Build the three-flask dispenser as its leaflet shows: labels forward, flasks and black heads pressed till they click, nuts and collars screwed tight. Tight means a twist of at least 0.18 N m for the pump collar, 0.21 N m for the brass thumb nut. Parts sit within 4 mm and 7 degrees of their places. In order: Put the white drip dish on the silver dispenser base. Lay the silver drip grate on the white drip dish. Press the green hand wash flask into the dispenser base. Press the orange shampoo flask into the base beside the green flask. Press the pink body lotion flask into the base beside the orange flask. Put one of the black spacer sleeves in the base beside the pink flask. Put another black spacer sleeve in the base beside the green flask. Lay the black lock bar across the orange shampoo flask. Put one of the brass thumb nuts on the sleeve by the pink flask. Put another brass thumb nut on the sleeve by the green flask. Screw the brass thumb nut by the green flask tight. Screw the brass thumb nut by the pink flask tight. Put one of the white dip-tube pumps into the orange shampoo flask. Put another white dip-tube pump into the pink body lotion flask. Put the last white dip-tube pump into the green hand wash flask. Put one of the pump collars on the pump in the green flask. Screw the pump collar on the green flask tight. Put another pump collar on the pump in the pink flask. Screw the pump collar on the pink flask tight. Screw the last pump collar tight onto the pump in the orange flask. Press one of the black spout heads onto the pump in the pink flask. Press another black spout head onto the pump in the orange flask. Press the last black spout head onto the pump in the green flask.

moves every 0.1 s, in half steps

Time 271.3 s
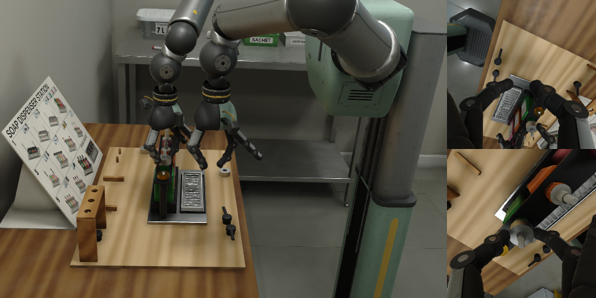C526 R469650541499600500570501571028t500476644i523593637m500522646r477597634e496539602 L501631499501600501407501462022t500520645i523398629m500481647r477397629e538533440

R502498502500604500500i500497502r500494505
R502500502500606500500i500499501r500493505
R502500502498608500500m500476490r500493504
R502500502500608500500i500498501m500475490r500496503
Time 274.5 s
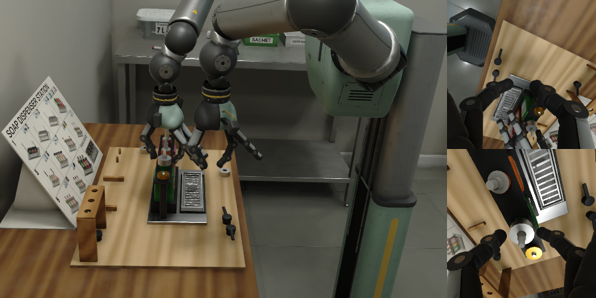C526 R469650541500600500599500484041t500470645i523600631m500528647r477600631e497538602 L501631499501600501407501462022t500520645i523398629m500481647r477397629e538533440

R502500502500392500500i500503497r500503497e501502496
R502500502500390500500t500503500i500502498m500498500r500503497e498506498
R502500502500392502500t500505500i500501499m500494500e498506500
R504500503500400502500t500505500e500502498
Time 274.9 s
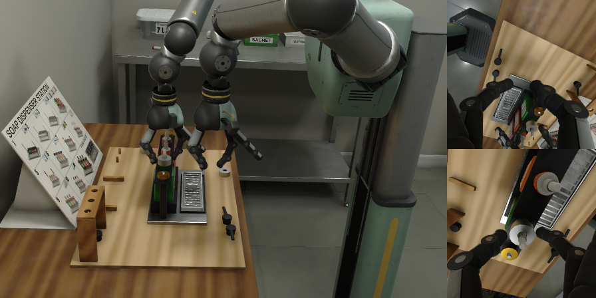C526 R469650541499600500579500561037t500472645i523601631m500526647r477599632e496539601 L501631499501600501407501462022t500520645i523398629m500481647r477397629e538533440

R502500502500438500500t500505500m500495500
R502498502500478500500t500504499i500501499m500494498r500503497
Rt500509497i500499501m500485495r500500499
Rt500514495i500495504m500477491r500497502
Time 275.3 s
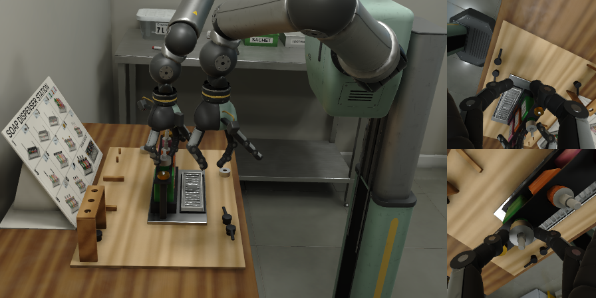C526 R469650541499600500560500580030t500475645i523600632m500523647r477598633e497538601 L501631499501600501407501462022t500520645i523398629m500481647r477397629e538533440

R502498502498508500500t500514495i500493505m500477491r500495504
R502498502498544500500t500516495i500493505m500476491r500496503
R502498502500586500500i500493505r500497502
R502498500500604500500i500493504
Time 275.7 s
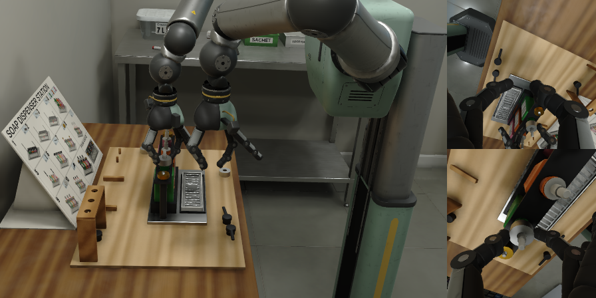C526 R469650541499600499583501556028t500476644i523592638m500522646r477590640e495541603 L501631499501600501407501462022t500520645i523398629m500481647r477397629e538533440

R502498502500606500500i500493504
R502498502500608500500i500493504m500475490r500501499e489530507
R502498500500610500500i500493504
R502498500500608500500
